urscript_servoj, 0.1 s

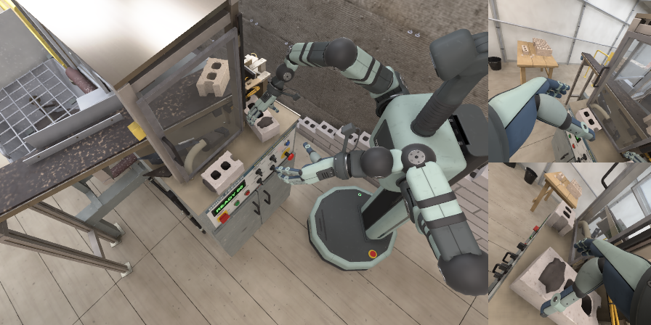R joints 138 -9 -42 110 -66 2 -27, 515 -231 1084, 5 11 -99, 86 50 9, 81, tips 13 -24 96, 18 102 96, 4 103 97, -11 103 94. L joints 160 47 80 123 73 -3 60, 451 123 1386, 53 -71 -46, -76 -64 12, 81, tips 13 10 103, 18 -89 104, 3 -89 105, -11 -90 102. Torso joints 796. Camera 523 471 2043, 7 -46 -88, -100 1 -9
servoj([2.4008, -0.1593, -0.7360, 1.9123, -1.1500, 0.0344, -0.4691]) # right
rq_move(0) # right
set_thumb([0.013, -0.024, 0.096]) # right
set_index([0.018, 0.102, 0.096]) # right
set_middle([0.004, 0.103, 0.097]) # right
set_ring([-0.011, 0.103, 0.094]) # right
servoj([2.7996, 0.8137, 1.3905, 2.1550, 1.2718, -0.0549, 1.0476]) # left
rq_move(0) # left
set_thumb([0.013, 0.010, 0.103]) # left
set_index([0.018, -0.089, 0.104]) # left
set_middle([0.003, -0.089, 0.105]) # left
set_ring([-0.011, -0.090, 0.102]) # left
set_torso([0.796])

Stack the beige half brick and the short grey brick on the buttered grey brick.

servoj([2.3970, -0.1577, -0.7353, 1.9169, -1.1496, 0.0392, -0.4759]) # right
set_thumb([0.013, -0.024, 0.095]) # right
